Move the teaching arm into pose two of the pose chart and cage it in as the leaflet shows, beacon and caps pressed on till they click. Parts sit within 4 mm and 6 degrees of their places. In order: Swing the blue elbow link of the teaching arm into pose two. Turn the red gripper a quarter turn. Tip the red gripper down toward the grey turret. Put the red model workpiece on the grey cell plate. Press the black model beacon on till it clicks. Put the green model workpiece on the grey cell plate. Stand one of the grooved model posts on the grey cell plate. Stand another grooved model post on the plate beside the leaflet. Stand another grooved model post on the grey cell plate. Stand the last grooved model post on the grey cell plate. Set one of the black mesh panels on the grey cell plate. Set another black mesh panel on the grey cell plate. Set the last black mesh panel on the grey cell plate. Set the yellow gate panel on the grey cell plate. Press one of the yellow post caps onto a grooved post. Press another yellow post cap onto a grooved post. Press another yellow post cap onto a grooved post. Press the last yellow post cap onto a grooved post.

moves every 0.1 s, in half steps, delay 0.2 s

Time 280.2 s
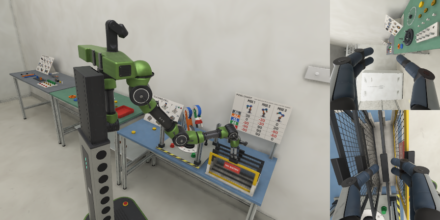C524 R640709540521597485441500419021t500481646i512519647m488518647e533659516 L359662693458507591503600493050t500534646i512467646m488468646e414679574

Rt500506500i500495500m500495500
Rt500506500i500494500m500495500
Rt500501499i500499499m500499499
Rt500513494i500490496m500489496
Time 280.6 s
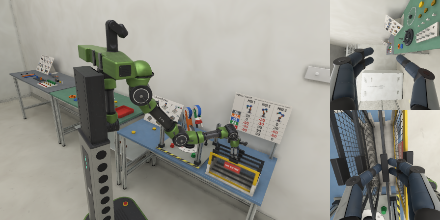C524 R640709540521597485441500419011t500486646i512514647m488514647e533659516 L360662693458507591503600493050t500534646i512467646m488468646e414679574

Rt500525486i500480491m500480491
Rt500533479i500474486m500473486
R497494500t500531480
R497482500i500474487
R497466500t500530481
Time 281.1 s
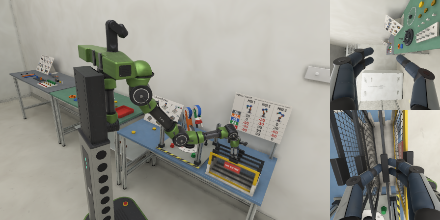C524 R640709540521597485441500419008t500488645i512513646m488513646e533659516 L360662693458507591503600493050t500534646i512467646m488468646e414679574

R500442500
R498420499
R498398499
R497384500
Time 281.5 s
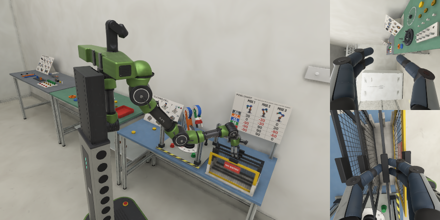C524 R640704540521597485441500419007t500488644i512513646m488513646e533658516 L360662693458507591503600493050t500534646i512467646m488468646e414679574

R497374500
R497372500
R497370500
R498370499
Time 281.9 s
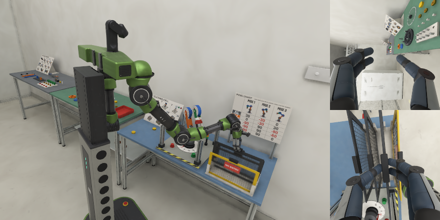C524 R640686540521597485441501419007t500489644i512513646m488513646e537655516 L360662693458507591503600493050t500534646i512467646m488468646e414679574

R497372498
R497374498
R496388499
R497408500
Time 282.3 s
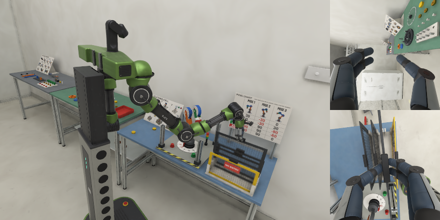C524 R640666540521597485441501419007t500489644i512513646m488513646e542649518 L360662693458507591503600493050t500534646i512467646m488468646e414679574

R497440500
Rt500529483i500473486m500473486
hold
hold
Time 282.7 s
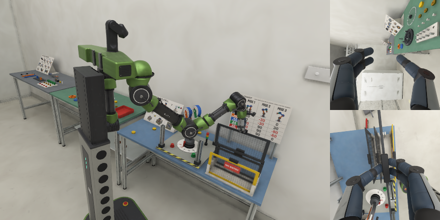C524 R640653540521597485441500419007t500489644i512513646m488513646e546645518 L360662693458507591503600493050t500534646i512467646m488468646e414679574

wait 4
R494496501
hold
hold
hold
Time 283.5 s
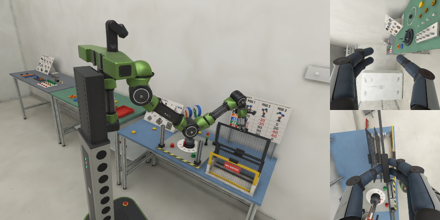C524 R640652540521597485441500419007t500489644i512513646m488513646e546644519 L360662693458507591503600493050t500534646i512467646m488468646e414679574

hold
R496484479499508502500
R494470459498518503500
R490454431496532505500
R488444415495540506500
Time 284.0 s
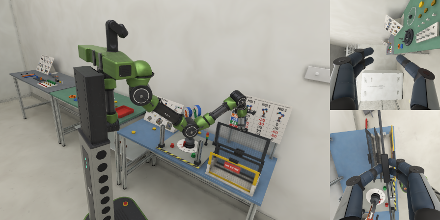C524 R639651538520597484440500420007t500489644i512513646m488513646e547644518 L360662693458507591503600493050t500534646i512467646m488468646e414679574

R487444416496540505500
R489452430498534503500
R490468454498524503500
hold
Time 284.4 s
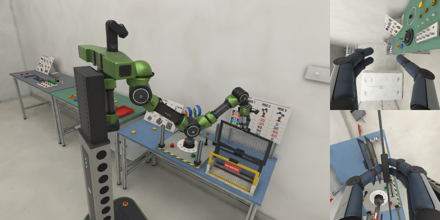C524 R638643526514597479425497434007t500489644i512513646m488513646e550641515 L360662693458507591503600493050t500534646i512467646m488468646e414679574

hold
hold
R497496500498500499500
hold
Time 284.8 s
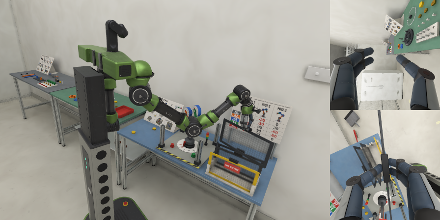C524 R637640522511597477420495440007t500489644i512513646m488513646e550640514 L360662693458507591503600493050t500534646i512467646m488468646e414679574

hold
R496498499 B500500501
Rt500528484i500473485m500473485 B503504507
B507511520
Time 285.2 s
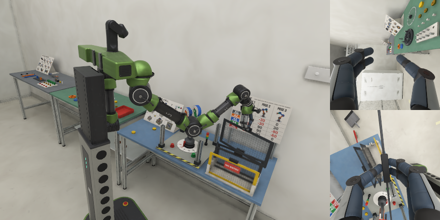C524 R637640522512597477420495440007t500489644i512513646m488513646e550640514 L360662693458507591503600493050t500534646i512467646m488468646e414679574

B512518534
B516525546
R494494513 B520532556
B523537565
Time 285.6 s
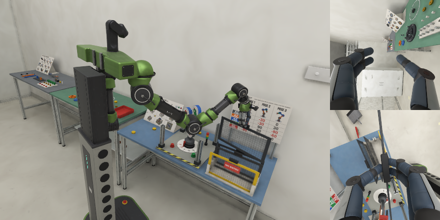C524 R637641543513597478425495434007t500488644i512513646m488513646e551640535 L348661693451507587503600494050t500534646i512467646m488468646e409679582

B524539570
B524540572
B524540572
B523538569
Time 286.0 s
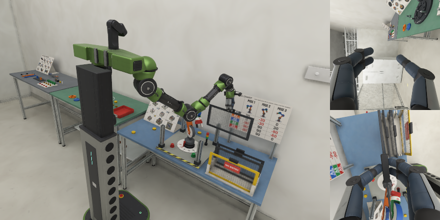C524 R628641607517597481440495420007t500488644i512513646m488513646e545640581 L314662695435507576504600494050t500534646i512467646m488468646e397679597

B521534563
B518529554
B515523543
B511516530
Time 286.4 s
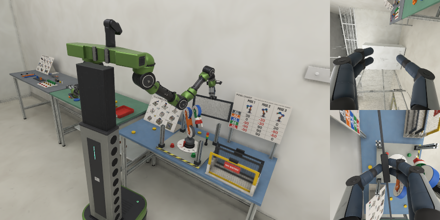C524 R606640665521596484457495410007t500488644i512513646m488513646e531640621 L281662688421507561506600495050t500534646i512467646m488468646e384679608

B506509516
hold
hold
hold
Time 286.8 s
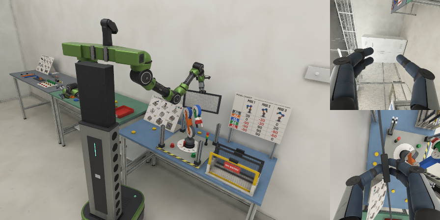C524 R594640686523596486464495407007t500488644i512513646m488513646e526640633 L268662684417508555506600496050t500534646i512467646m488468646e379679611

hold
hold
hold
hold
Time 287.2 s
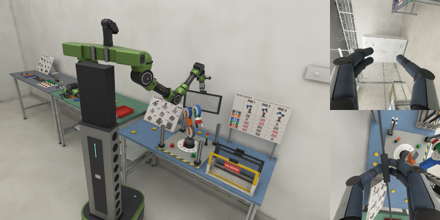C524 R596640684522597486464495407007t500488644i512513646m488513646e526640633 L270661683417507555506600496050t500534646i512467646m488468646e379679611

hold
hold
hold
hold
